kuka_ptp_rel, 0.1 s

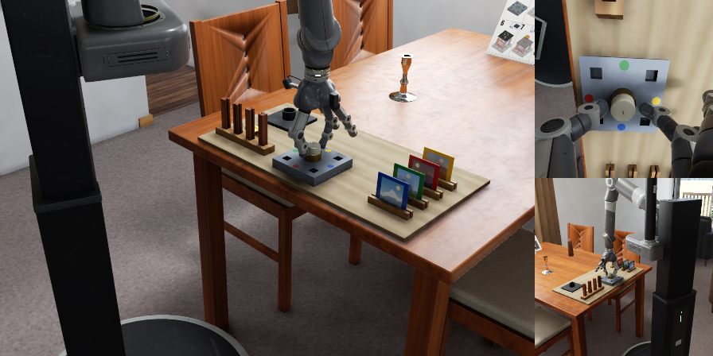R joints -13 58 -2 113 12 11 -28, 499 93 79, -1 1 -100, 92 39 0, 46, tips 0 -36 176, 30 116 164, 0 33 178, -30 116 164. Torso joints 938. Base. Camera -96 -1181 765, 30 82 -49, 94 -35 -1

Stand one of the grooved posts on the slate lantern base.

PTP_REL {A1 -0.12, A2 -0.87, A3 -0.13, A4 0.45, A5 -0.17, A6 0.49, A7 -0.04}
SET_index({index_x 0.0, index_y 0.4, index_z -0.9})
SET_ring({ring_x 0.0, ring_y 0.4, ring_z -0.9})
